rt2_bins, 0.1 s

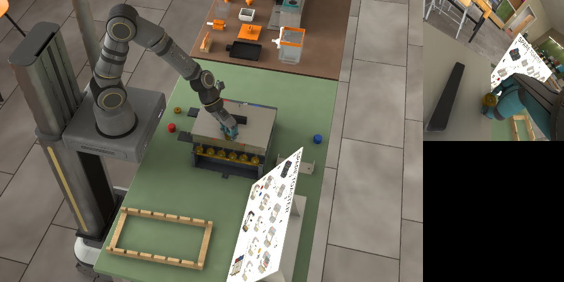R 452 45 167, 0 0 -100, 87 -50 0, 15, tips 13 21 104, 12 59 105, 6 37 62. Base. Camera 730 -1027 1458, -19 61 -77, 96 27 -3

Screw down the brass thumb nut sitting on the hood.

0 128 128 128 128 128 128 255 129 133 126 129 123 126 128 128 128 128 128 128
